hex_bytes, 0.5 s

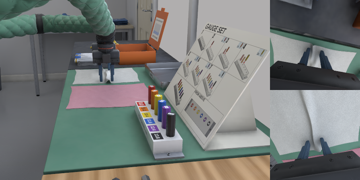R -123 349 1235, 0 100 0, 99 0 14, 35. L -151 348 1427, 0 100 0, 99 0 15, 33. Base. Camera 362, 0 31 95, 100 0 0

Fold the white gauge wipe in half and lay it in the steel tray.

7DF80180180A80C802DA57DF7FA8028037ED7FCDEB800800800
